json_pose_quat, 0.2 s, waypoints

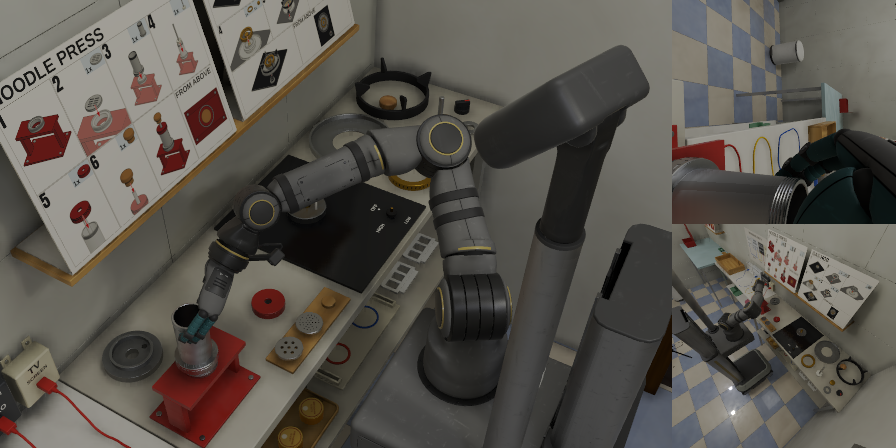R 446 213 209, 51 23 -83, -40 92 1, 48, tips 12 7 105, 18 68 105, 3 69 105. Base. Camera -151 801 1186, 36 -63 -69, -87 -49 0
{"arm": {"position": [0.446, 0.213, 0.209], "rotation": [0.285, -0.193, 0.937, 0.062], "gripper": 0.048, "thumb": [0.012, 0.007, 0.105], "index": [0.018, 0.068, 0.105], "middle": [0.003, 0.069, 0.105]}, "base": [0.000, 0.000, 0.000]}

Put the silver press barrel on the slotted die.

{"arm": {"position": [0.445, 0.213, 0.210], "gripper": 0.033, "thumb": [0.014, 0.033, 0.100], "index": [0.017, 0.051, 0.102], "middle": [0.003, 0.059, 0.103]}}
